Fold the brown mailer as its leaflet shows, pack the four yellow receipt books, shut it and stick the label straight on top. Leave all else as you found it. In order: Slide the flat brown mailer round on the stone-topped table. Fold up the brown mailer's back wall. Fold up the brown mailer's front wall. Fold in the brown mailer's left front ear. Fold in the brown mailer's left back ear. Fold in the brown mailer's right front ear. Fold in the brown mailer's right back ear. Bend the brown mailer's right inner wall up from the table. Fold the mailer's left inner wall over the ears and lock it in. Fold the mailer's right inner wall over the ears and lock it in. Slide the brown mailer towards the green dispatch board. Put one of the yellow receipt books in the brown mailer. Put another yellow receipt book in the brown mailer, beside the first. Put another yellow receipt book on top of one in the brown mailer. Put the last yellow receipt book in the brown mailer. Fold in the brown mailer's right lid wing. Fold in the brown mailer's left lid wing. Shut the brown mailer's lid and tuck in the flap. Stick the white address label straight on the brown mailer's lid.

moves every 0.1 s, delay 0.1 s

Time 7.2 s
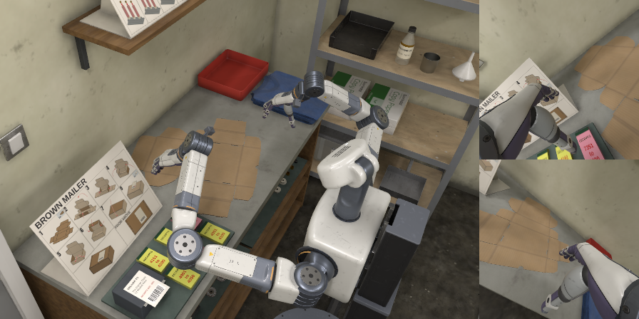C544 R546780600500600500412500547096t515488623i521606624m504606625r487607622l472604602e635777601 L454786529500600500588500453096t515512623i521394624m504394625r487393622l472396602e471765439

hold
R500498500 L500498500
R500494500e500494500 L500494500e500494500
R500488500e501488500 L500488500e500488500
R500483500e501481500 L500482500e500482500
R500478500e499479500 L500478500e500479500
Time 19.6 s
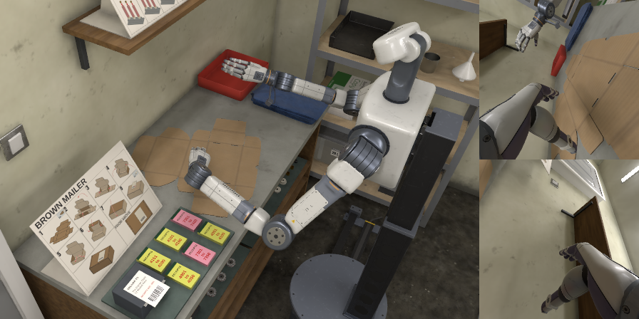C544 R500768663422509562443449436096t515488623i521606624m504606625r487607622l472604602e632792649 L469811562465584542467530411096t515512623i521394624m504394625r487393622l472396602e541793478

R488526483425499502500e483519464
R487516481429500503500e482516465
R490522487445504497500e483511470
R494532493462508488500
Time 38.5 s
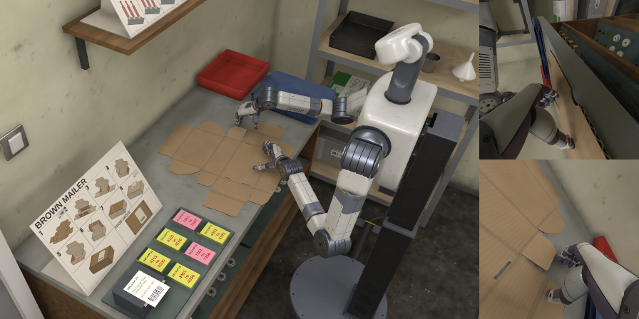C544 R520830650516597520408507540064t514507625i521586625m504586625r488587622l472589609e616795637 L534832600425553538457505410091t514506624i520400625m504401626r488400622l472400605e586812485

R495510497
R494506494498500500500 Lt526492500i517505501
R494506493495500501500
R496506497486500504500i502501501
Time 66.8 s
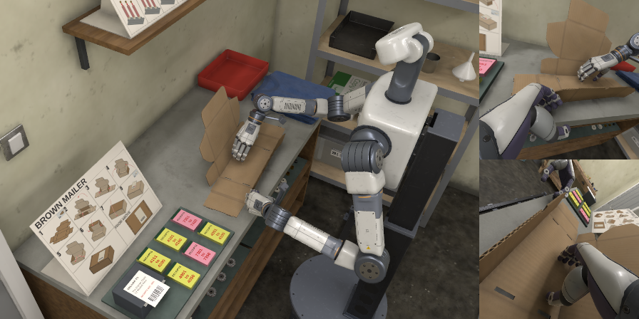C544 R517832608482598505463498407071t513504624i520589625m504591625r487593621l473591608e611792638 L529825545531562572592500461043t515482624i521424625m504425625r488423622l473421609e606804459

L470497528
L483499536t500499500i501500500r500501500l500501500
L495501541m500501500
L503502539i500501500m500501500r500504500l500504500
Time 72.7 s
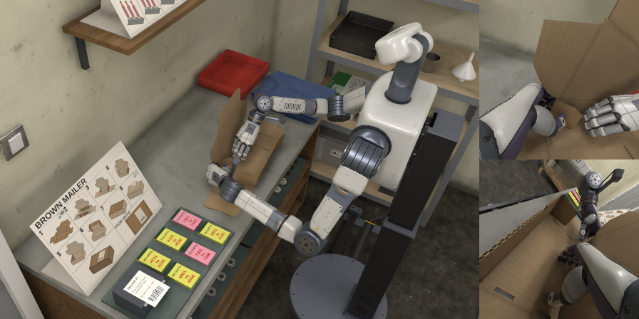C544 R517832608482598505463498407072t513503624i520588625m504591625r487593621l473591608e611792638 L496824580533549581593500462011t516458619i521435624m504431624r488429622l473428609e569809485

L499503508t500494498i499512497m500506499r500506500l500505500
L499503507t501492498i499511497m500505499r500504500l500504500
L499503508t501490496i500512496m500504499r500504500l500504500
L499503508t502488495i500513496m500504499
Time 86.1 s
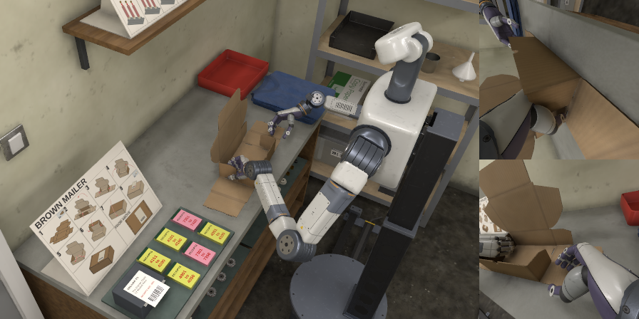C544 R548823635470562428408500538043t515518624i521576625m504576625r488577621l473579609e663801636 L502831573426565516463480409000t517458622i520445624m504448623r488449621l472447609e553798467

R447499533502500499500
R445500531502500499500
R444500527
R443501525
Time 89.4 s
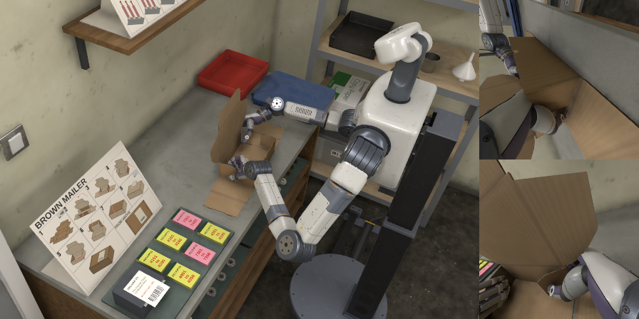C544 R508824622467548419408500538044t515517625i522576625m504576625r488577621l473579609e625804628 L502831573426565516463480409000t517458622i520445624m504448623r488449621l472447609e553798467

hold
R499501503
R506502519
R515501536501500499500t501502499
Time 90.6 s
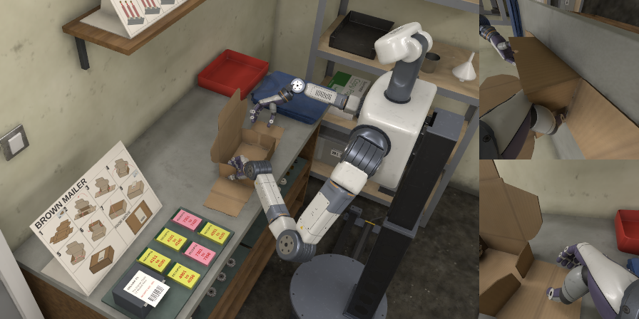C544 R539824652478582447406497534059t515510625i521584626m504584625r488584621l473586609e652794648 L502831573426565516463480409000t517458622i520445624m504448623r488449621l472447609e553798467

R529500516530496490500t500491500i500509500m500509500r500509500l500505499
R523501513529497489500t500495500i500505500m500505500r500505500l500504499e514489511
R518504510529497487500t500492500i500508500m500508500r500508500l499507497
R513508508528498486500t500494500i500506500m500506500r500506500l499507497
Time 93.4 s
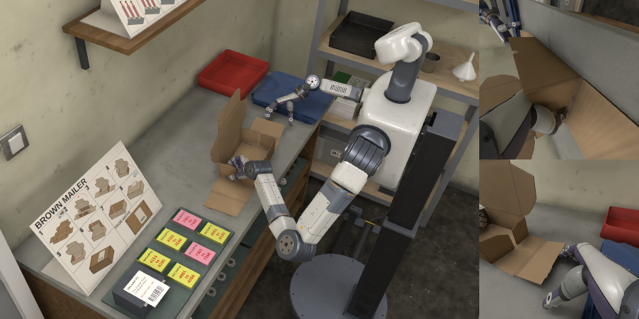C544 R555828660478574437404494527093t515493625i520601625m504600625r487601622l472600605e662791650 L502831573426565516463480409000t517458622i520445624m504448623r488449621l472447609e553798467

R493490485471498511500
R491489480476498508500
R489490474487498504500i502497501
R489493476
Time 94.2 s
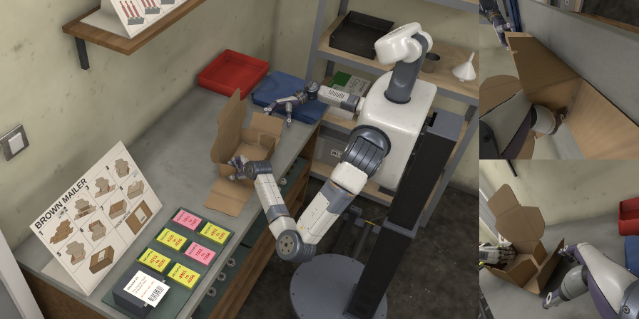C544 R551822650471549418404490528092t515493625i525599626m504600625r487601622l472600605e658797643 L502831573426565516463480409000t517458622i520445624m504448623r488449621l472447609e553798467

R498500499501499500500t500503500i497497500m500497500r500497500l500498501
R497500496510497503500t500506501i497499500m500498500 L498517496500501503500
R496500493519495506500t500515502i498495501m500495500r500495500l500496502
R494499491522492510500t501524501i499489501m500493500 L499517495500500502500
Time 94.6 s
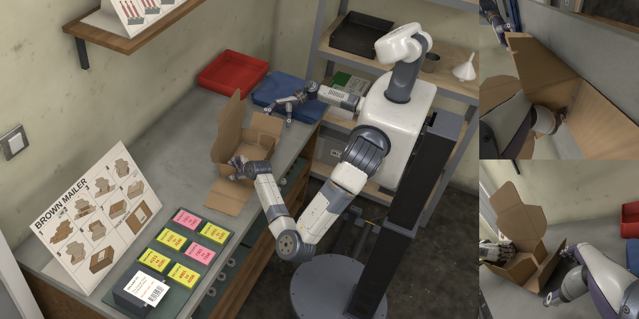C544 R551822649472558423404484523082t515500626i520596626m504598625r488598622l472598606e659797644 L502831573426565516462480410000t517458622i520445624m504448623r488449621l472447609e552798468

R494499491520489514500t501521501i500489501m500493500r500496500l500497501
R492497494514484518500t501517499i501490500m500494500
R491495496510480520500t500509498i501493499m500494500r500497500l500498501
R489494497508478522500t500506497i501494499m500494500
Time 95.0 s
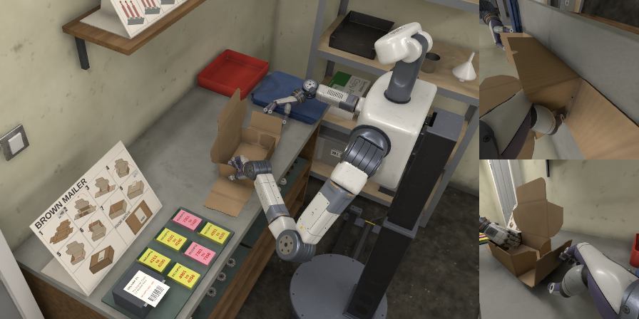C544 R549821647471568432407463503050t516522626i519584627m504590625r488594622l472595607e657798643 L502831573426566516463480409000t517458622i520445624m504448623r488449621l472447609e552798467

R488494496508478522500t499484499i502503499m500496500r500492500l501493502
R487493495508479523500t499477500i502513499m500505500r500499500l500499500
R485492494509480523500t499487500i502507499m500498500r500494500l500494501
R484492493510481523500t500490500i502514499m500505500r500503500l500501500
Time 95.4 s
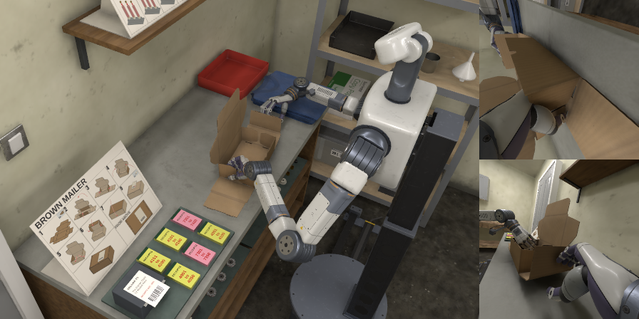C544 R545818646470567432429437469065t515507625i521585625m504588625r488589622l472590608e641798644 L503831572426565517462480410000t517458622i520445624m504448624r488449621l472447609e552798467

R482492491511481523500i502512499m500503500
R482493488511482524500t500495500i501513499
R482494485510483525500t500499500m500501500l500502499
R482497481508486525500i500501500
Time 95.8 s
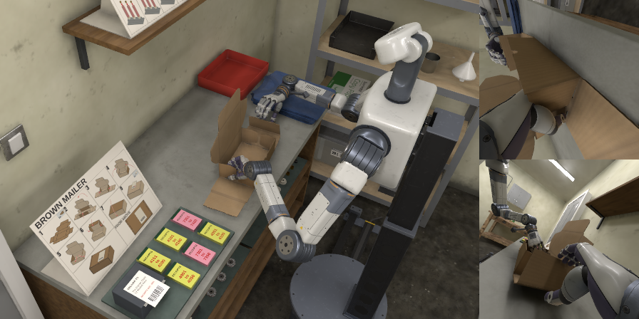C544 R540814643465567434458426447076t515502625i522597624m504590625r488591622l473591609e630796644 L503831573426566516462480410000t517459622i520445624m504448623r488449621l472447609e552798467

R482498477506488524500i499495501
R482500475503491521500t500502500i499493501
R482500474501492519500t500499500i499497501r500498500l500499501
R481502472499494517500t499507501i499496501m500498500r500499500l500500501
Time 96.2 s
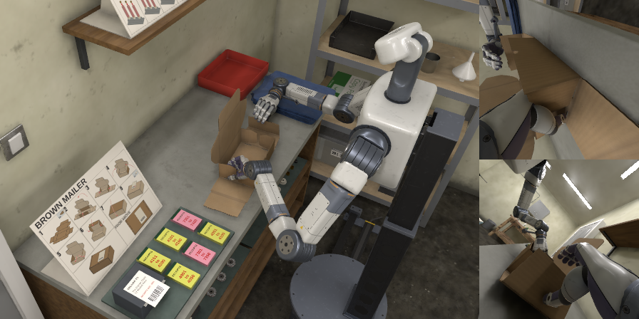C544 R533812633454559433494423436081t517496624i521592625m504591625r488591622l473593608e619795640 L502831572426566515463479409000t517459622i520446624m504449623r488449621l472447609e553798468

R482503472498496515500t499513501i500496500m500497500
R488504481498498509500t500514501i500495500r500501500 L499517496
Rt500510500i500496500m500498500
R497502499t500496499i500502500m500502500
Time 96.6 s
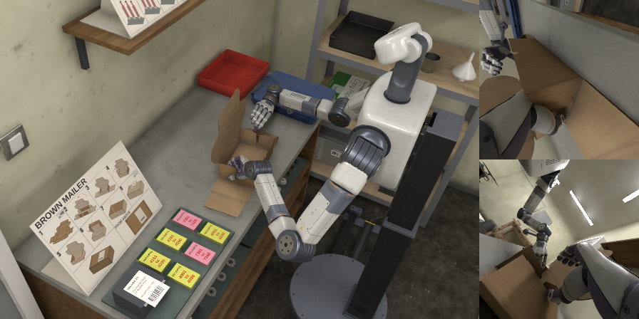C544 R528813626449551431508423437064t515509625i521588626m504588625r488591622l473591609e615796636 L502831573426566515463480409000t517459622i520446624m504449623r488449621l472447609e553798468

Rt500492499
Rt501490499
Rt500492500
Rt500494500
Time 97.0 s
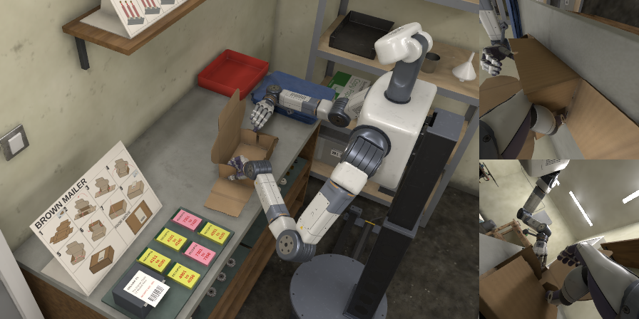C544 R528812626449551431508422437071t515504624i521590626m504590625r488591622l473591609e615796636 L502831573426566515463480409000t517459622i520446624m504449623r488449621l472447609e553798468

hold
R497502500501500500500i500501500
R494503493509504497500t501505500i500499500m500499500
R490505486519508494500t501511501i500495500m500497500r500498500l499500500
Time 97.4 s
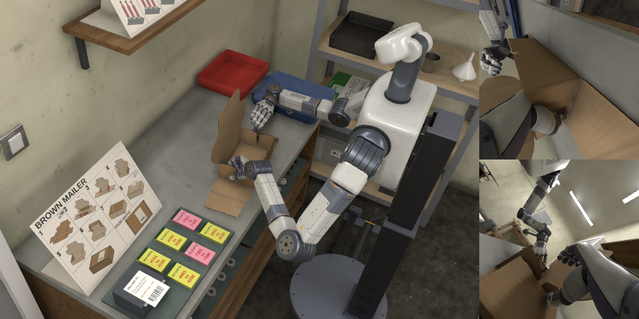C544 R528813625449554433506425434074t515502624i521590626m504590625r488591622l473591609e616796636 L502831573426566515463480409000t517459622i520446624m504449623r488449621l472447609e553798468

R489506482526511494500t501519500i500491500m500495500
R489507483528512495500t501521499i500489500m500493500r500496500l500498500
R492509489523511497500t501519497i500489499m500492499l500499500e520504503
R494509494518509500500t500492500i500502500m500498500r500495500l500499500e516503503
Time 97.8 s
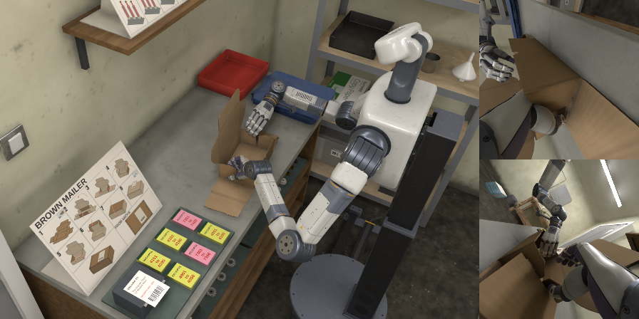C544 R524816620446576465489452413041t515524624i521578625m504582625r488587622l473586610e625799636 L502831573426566515463480409000t517459622i520446624m504449623r488449621l472447609e553798468

R496510498514507501500t500485500m500501500l499499500
R496509498512506502500t500489501i500503500m500500501r500495500l499499499
R496510499512506502500t500498500m500498500l499500499
R496511499514507502500t500504500i500496500m500495500r500496500l499504498
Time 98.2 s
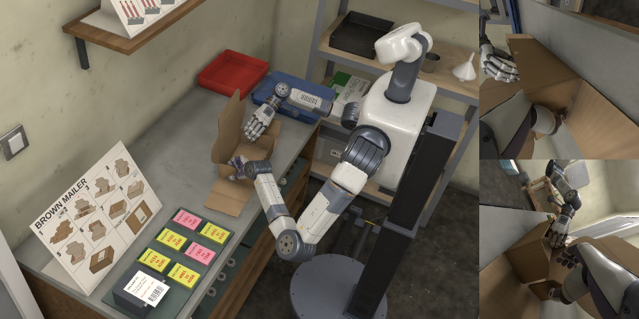C544 R523819620442580484481468407054t515512624i521581625m504581625r488582622l474581611e629801636 L502831573426566515463480409000t517459622i520446624m504449623r488449621l472447609e553798468

R497511499515508502500t500508500i500497500m500498500r500496500l499500498
R497511499514508503500t500503500i500497500m500497500l499503498
R497509499513508503500t500504500i500497500r500496500l499496498
R497508500512508503500t501512498i500492499m500495499r500494500l499494499
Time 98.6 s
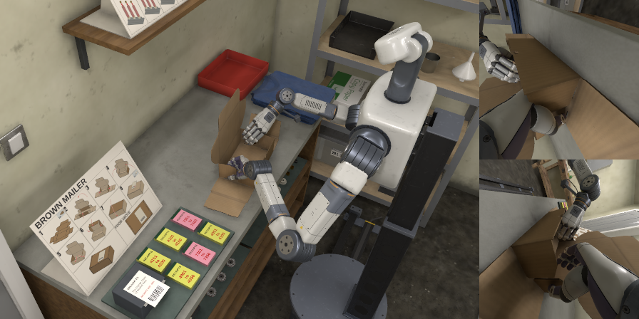C544 R523823621440580504473484405046t515517624i521578625m504578625r488578622l473582610e633802635 L502831573426566515463480409000t517459622i520446624m504449623r488449621l472447609e553798468

R497506501511507503500t502523495i500487498m500493498
R498506501511507504500t502526493i500485497m500491498r500495500l500495500
R498506504511507505500t502520494i500489498m500492499r500496500l500495500
R499507505511508507500t500507498i500496499m500496500r500497500
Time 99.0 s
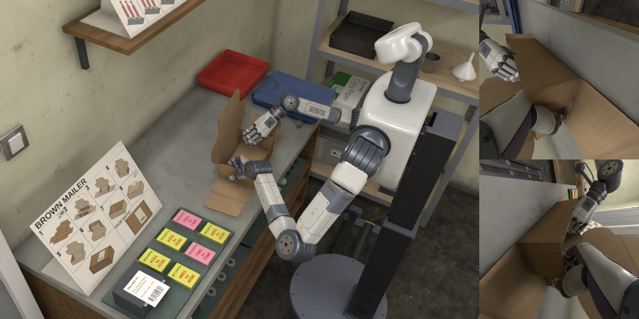C544 R523825622437575522464498407011t517540619i521563623m504569623r488572622l472574609e637804633 L502831573426566515463480409000t517459622i520446624m504449623r488449621l472447609e553798468

R499506507510507507500t500502500i500496500m500494500r500492500l500492500
R500507507509506507500t499499501r500492500l500493500
R499506506t500505499i499494499m500495499
R498506503t501508497m500497499
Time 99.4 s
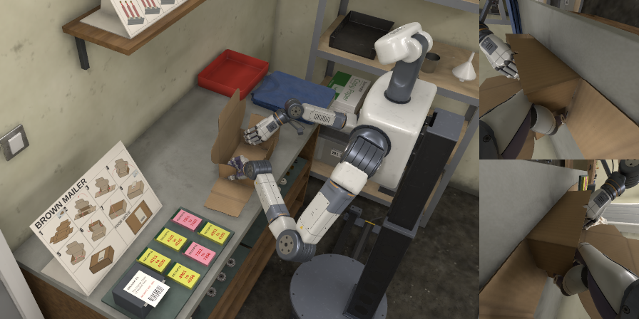C544 R523826625434564538455506411002t517544619i521559623m504562623r488563622l472565609e643806628 L502831573426566515463480409000t517459622i520446624m504449623r488449621l472447609e553798468

R498506501t502511495i500494498m500497499l500499500
R498507501t502511495i500493498
R498508501t502512495i500492497
R498510501t502515493i500487496m500494499r500496500l500496500
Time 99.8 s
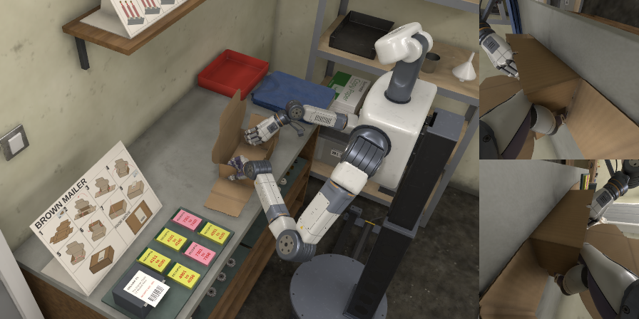C544 R523827625433564538455506411000t516546619i521559623m504561623r488562622l472564609e643806628 L502831573426566515463480409000t517459622i520446624m504449623r488449621l472447609e553798468

R498511501t503515493
R498512501500499499500t503515493i499486496m500494499r500496500l500496500
Rt504517492i499486495m501494499r500496498l500497500
R498511502t504518492i499486495r500496498
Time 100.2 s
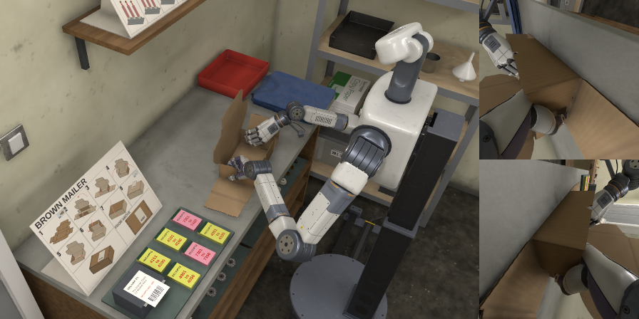C544 R524827625432563537456505410000t515545619i520558624m504559623r488559622l472560609e644806629 L502831573426566515463480409000t518459622i520446624m504449623r488449621l472447609e552798468

Rt505519491i500485494m500494498l500498500
hold
hold
R497511502500501498500t505516492i499486495m501494498r500499500l500499500 Lt499481492i500509497m500504499
R497512502t504512495i499489496m501496499 Lt499485494i500507497m500502499
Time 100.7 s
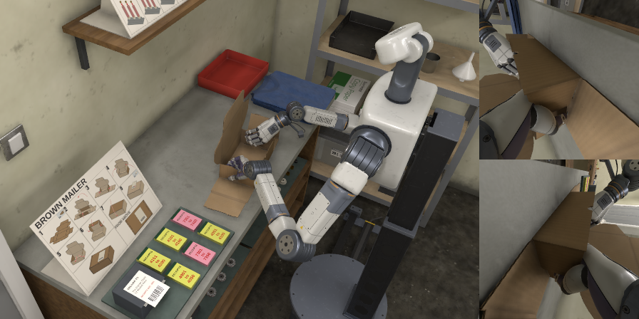C544 R524828625432563537456505410000t515545620i521558624m504559624r487559621l472558609e644806629 L502831573427566515463480409000t519459622i520446623m504449623r488449621l472447609e552798468

R498513502501501498500t504509497i500491498 Lt498487496i501505499m500502500
R498514503t504507498i501493498m500498500 Lt498489497i501504499m500501500
R498514502500501498500t504506498i501494498r501500500 Lt498490497i501503499
R499515501500501498500t503506498i500496499m500499500r500501501 Lt497491496
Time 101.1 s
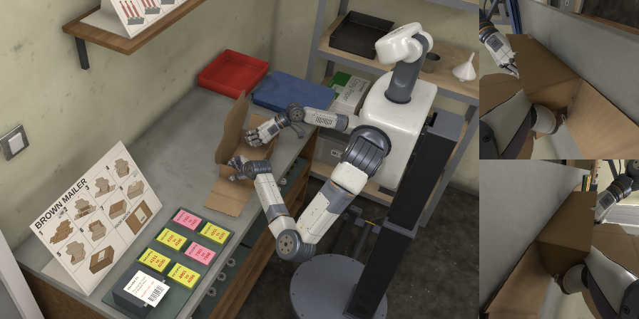C544 R524829625432563538455506411000t516543621i521557624m504558624r487558621l472557609e645806628 L502831573427566515463480409000t519460623i520447624m504449624r488449621l472447609e552798468

R499517501i500497499 Lt497492497i501502500
R500518501t500505499i500496499m500497500r500498499l500498500
R500520501t500504499r500497499 Lt497492498m500500499
R501521501e507503494 Lt497492498
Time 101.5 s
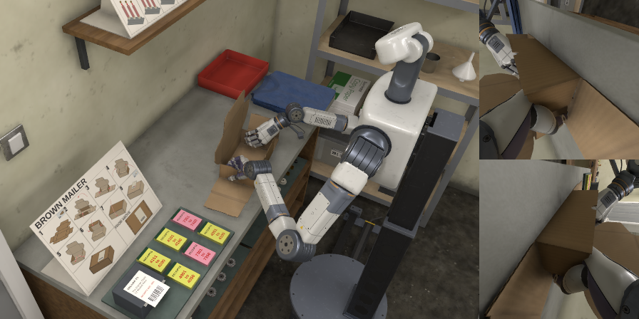C544 R524830625434565538454506411000t516542622i521557624m504558624r487559622l472557609e644807628 L502831573426566516463480409000t519461623i520447624m504449624r488449621l472447609e552798468

R500521501m500498499 Lt497492497i500501499
hold
R500518501503500503500m500499499
R500515502t502505498 L499516496
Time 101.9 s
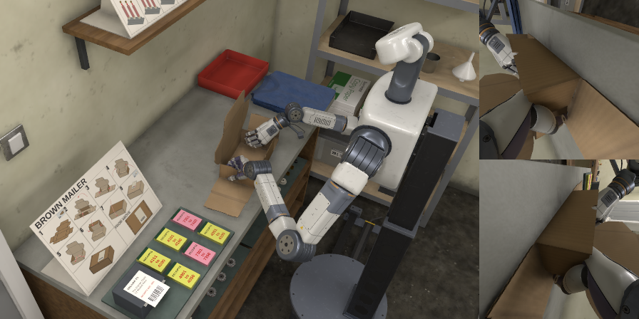C544 R524830624436567538454507411000t514541622i521555624m504557624r487557621l472556609e643807627 L502831573427566515463480409000t519461623i520446623m504449623r488449621l472447609e552798468

R499510501503501504500 L499515496
R498506502503501504500 L499514496t498495498
R498505501t502505499 L499513495t499498499i500501500
L499511495t500501500i500499500m500499500r500499500l500499500
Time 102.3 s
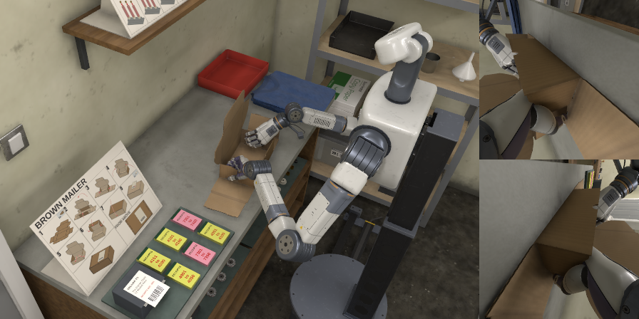C544 R524830625437566541452509413001t514540622i521555624m504557624r487557622l472556609e643808625 L502831573427566515463480409000t518461623i520446623m504449623r488449621l472447609e552798468

L499509496t500503500i500496500m500496500r500496500l500496500
Rt501506498m500498500l500499500 L499504496t501500500i500499500m500498500r500498500l500498500
L499489497502501505500t500501500i500497500m500497500r500497500l500497500
L499471498503501505500t500506500i500492501m500490501r500491500l500492500
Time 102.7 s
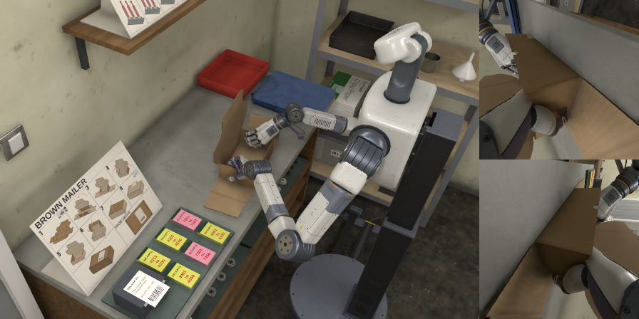C544 R524830625437565541452509413001t515540623i521555624m504557625r487557622l472556610e643808625 L502831572427566515463479410004t519464623i520444623m504446623r488446621l472444609e552798467

L504457496508499498500t498515501i501487502m500486501r500487500l500487500
L509455493511496489500t497508501i501493502m500490502r500489500l500490500e498491486
Rl501499499 L513464488514494481500t498509501i501491501m500490501r500489500l500490500e503492482
L513474486515492478500r500492500l500492500
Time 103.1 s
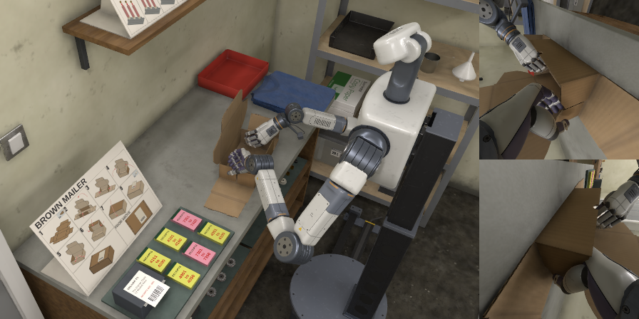C544 R524830625436565541452509413000t515540623i521555624m504557625r487557622l472555610e644807625 L505815570431570520465491407026t516474624i520433625m504433625r488433621l473432609e551794462

L509485483513487477500t499507500i500492500m500492500r500492500l500491500
Rt501507498l499500500 L505493481510482478500t499504500m500496500l500495500
L498500476508478479500t499506500i500494500m500495500r500495500l500494500
L491504470507476481500t500505500i500495500m500495500r500495500l500495500
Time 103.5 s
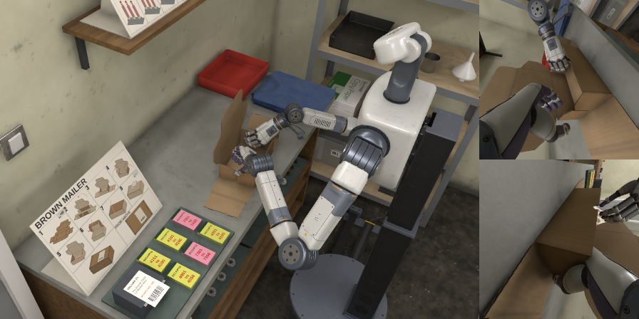C544 R524830625436565541452509413000t515540623i521555624m504556625r487557622l472555609e644808625 L509810562451584521484515402041t515481624i521425625m504425625r488424621l473422610e557794456

L486507465506475483500t500506500i500495500m500495500r500495500l500495500
L484508463505474484500t500505500i500496500m500495500r500495500l500496500e525505490
L484509462505474485500t500505500i500495500m500495500r500495500l500496500e526506494
L485510462505473486500t500505500i500495500m500495500r500495500l500496500
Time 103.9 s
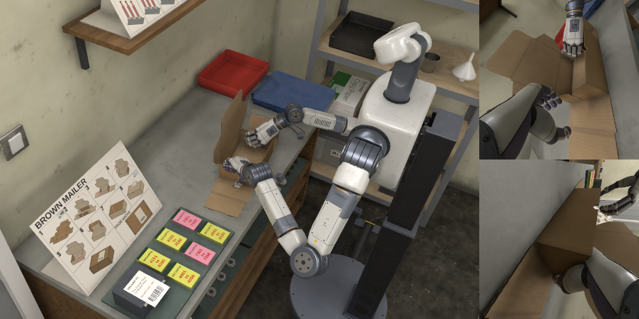C544 R524830625436565541452509413000t514540623i521555624m504557625r487557622l472555609e644807625 L505812550464592515517522404053t515487624i521419625m504419625r487419621l473416610e563795452

L487510466504472488500t500506500i500494500m500494500r500495500
L490511471502471488500r500496500l500496499
L494511479499471490500t500506500i500495500m500495500r500495500l500495499
L496512484495471491500t500505500i500495500m500495500r500495500l500495498
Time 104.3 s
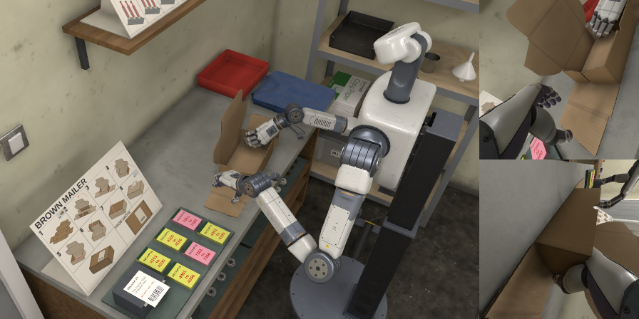C544 R524830625436565541452509413000t514540623i521555624m504557625r487557622l472555609e644807625 L500816535479597508559519422066t515494624i521412625m504412625r487412621l473411609e575800454

L497514486492472491500t500507500i500494500m500494500r500493500l500495498
L497517486488474491500i500495500m500495500
L496523482483482492500t500508500i500492500m500492500r500492500l500493497
L495527480481491494500l499493497
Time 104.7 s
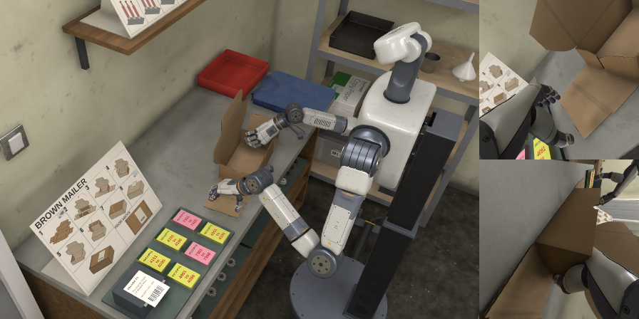C544 R524830625436565541452509413000t514540623i521555624m504557625r487557622l472555609e643807625 L499822528491599491585503447081t515501624i521405625m504405625r487405621l473406608e575805464

Rt500507498m500497499l501500500 L496520486486498496500
hold
L499501500
hold
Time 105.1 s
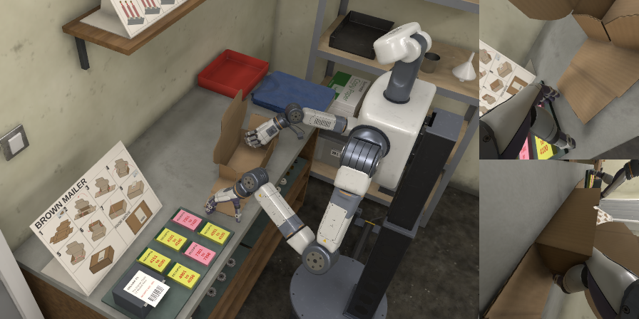C544 R524830625436565541452509413000t514540623i521555624m504556625r487557622l473555609e644807625 L498829523496597475587491451091t515506624i521400625m504400625r487400621l472400605e573805464

hold
L499501501
hold
L501500501
L502499501
L501499501
hold
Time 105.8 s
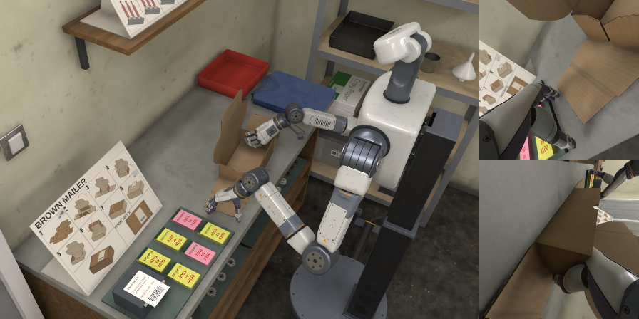C544 R524830625436565541452509413000t514540623i521555624m504556625r487557622l473555609e644807625 L499828523495597475587491451092t515506624i521400625m504400625r487400621l472400605e573805464

hold
Rt501510496i499497499r500498500 L500507500500499500500
R499508501t502517493i499493498m501495498r501498499 L501512499500498500500
Rt502518492m501495497r501497499 L503511502
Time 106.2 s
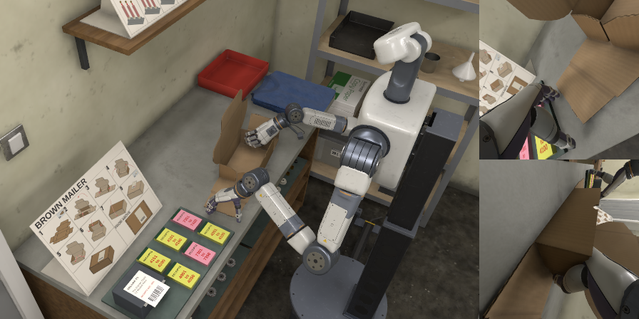C544 R524830625436565541452509413000t514541623i521555624m504556625r487557622l473555609e644807625 L499829523496597475587492452092t515506624i521400625m504400625r487400621l472400605e574805464

R500509501i500492497m500494497 L503506506500499499500
L502503508503499498500
Ri499491497 L501503506508500496500
Ri499492497 L500503502517500494500
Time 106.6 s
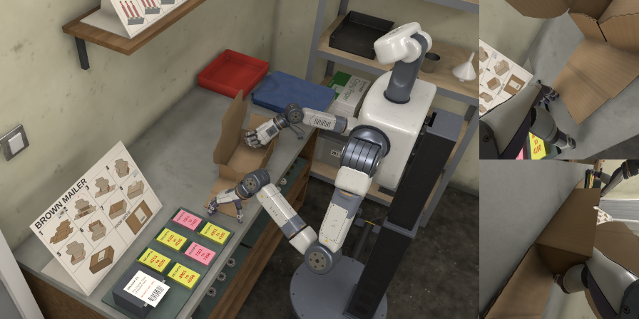C544 R524830625437566541452509413000t514542622i521554624m504556624r488556621l473555609e643807625 L500831524498598479588492453091t515506624i518400625m504400625r487400621l472400605e576806465

L499503499524500491500
L499502498528501490500
L499501498529501489500
L500500499529501489500i504500501
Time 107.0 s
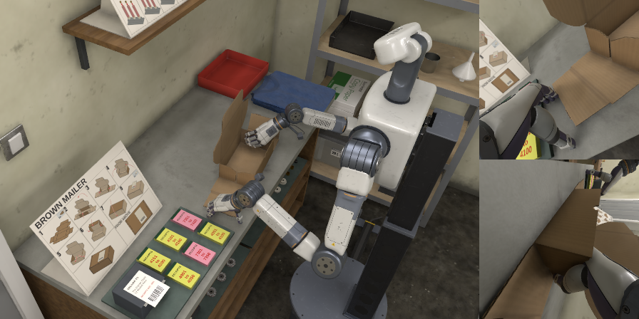C544 R524830624437566541452509412000t514542622i521555624m503556624r488556621l473555609e643807625 L500831524510599513588498452092t515506624i517399625m503400625r487400621l472400605e581805460

L500499500529501489500m502499501e509500497
L500497502530501489500i505502501
L501496503530501489500i506503501
L501494505530502489500m500501500
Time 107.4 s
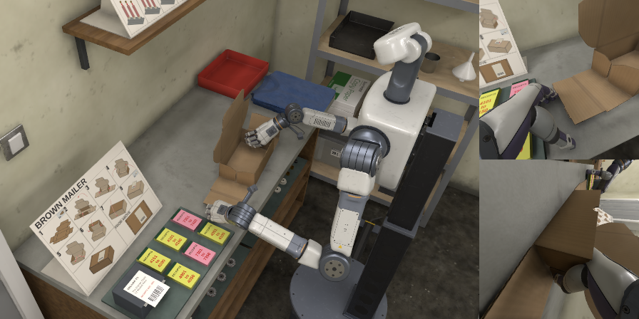C544 R524830625437566541452509413000t514542622i521555625m503555624r488555621l473555609e643808625 L500830524522586545588502452093t515506624i518398625m505399626r487399621l472400605e584805460

Rt501517493i500490496m501495498 L501491506529501490500i506503501
L503489511529501490500i506504501
L505489516527501490500i505504501
L508490522518502493500
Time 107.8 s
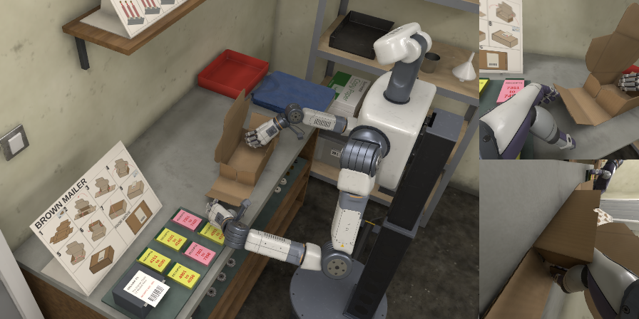C544 R524830625436565541452508413000t514542622i522555625m504555624r488555621l473555609e644808625 L501824528533556576589509455092t515506624i523398625m504400626r487399621l472400605e586807465

L509491526i502505501
L507494520e502504510
Li498506501e501503506
Li496507502
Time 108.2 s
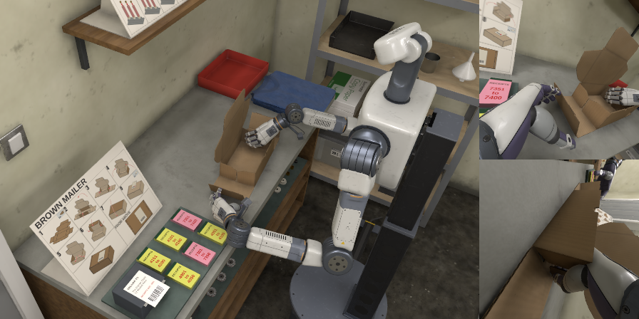C544 R524830625436565541452508413000t514542622i522555625m504555624r488555621l473555609e643808625 L504821534535549580589510455093t515506624i527397625m504400626r487399621l472400605e588809469

Li495508502
hold
Li495508502
hold
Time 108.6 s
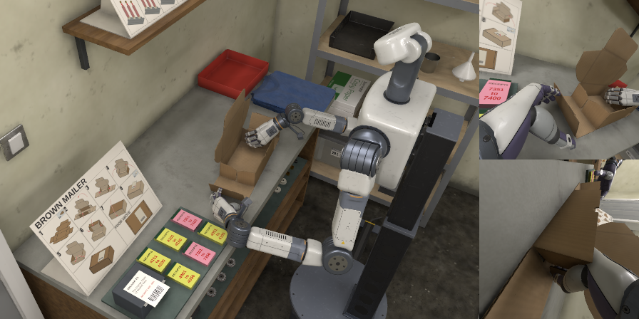C544 R524830625436565541452508413000t515542622i522555625m504555624r488555621l473555609e643808625 L504821534535549580589510455092t515506624i525398625m504400626r487399621l472400605e588809469

L502508506494502503500t500499500i497506501r500501500
L503515511486501510500i498502500
L504513514484503516500t500497501i500497500r500503500l500502501
L503502515491508519500t500490502i500501500m500503500
